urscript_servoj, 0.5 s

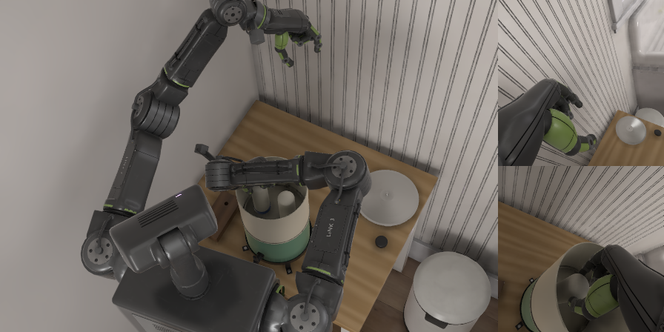R joints 97 1 -101 107 67 -104 134, 406 42 312, 1 1 -100, 87 -48 0, 23, tips 14 21 124, 15 73 125, 6 44 70, -10 40 62, -21 39 55. L joints 105 5 -46 48 83 -86 3, 581 -33 650, -5 -27 -96, -68 71 -17, 33, tips 15 -14 124, 15 -80 126, 6 -43 74, -10 -40 66, -21 -39 60. Torso joints 474. Base. Camera -293 -366 1771, 44 26 -86, 36 -93 -10
servoj([1.6942, 0.0189, -1.7552, 1.8669, 1.1626, -1.8104, 2.3318]) # right
rq_move(195) # right
set_thumb([0.014, 0.021, 0.124]) # right
set_index([0.015, 0.073, 0.125]) # right
set_middle([0.006, 0.044, 0.070]) # right
set_ring([-0.010, 0.040, 0.062]) # right
set_little([-0.021, 0.039, 0.055]) # right
servoj([1.8293, 0.0829, -0.8099, 0.8302, 1.4431, -1.5018, 0.0440]) # left
rq_move(168) # left
set_thumb([0.015, -0.014, 0.124]) # left
set_index([0.015, -0.080, 0.126]) # left
set_middle([0.006, -0.043, 0.074]) # left
set_ring([-0.010, -0.040, 0.066]) # left
set_little([-0.021, -0.039, 0.060]) # left
set_torso([0.474])
set_base([0.000, 0.000, 0.0000])

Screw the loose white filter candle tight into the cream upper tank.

servoj([1.6532, -0.1246, -1.7250, 1.5477, 1.4376, -2.0157, 2.7908]) # right
rq_move(233) # right
set_thumb([0.017, 0.031, 0.122]) # right
set_index([0.016, 0.063, 0.123]) # right
set_middle([0.006, 0.044, 0.064]) # right
set_ring([-0.010, 0.041, 0.057]) # right
set_little([-0.021, 0.040, 0.052]) # right
servoj([1.8283, 0.0836, -0.8099, 0.8311, 1.4430, -1.5013, 0.0444]) # left
rq_move(169) # left
set_base([0.000, 0.000, 0.0003])
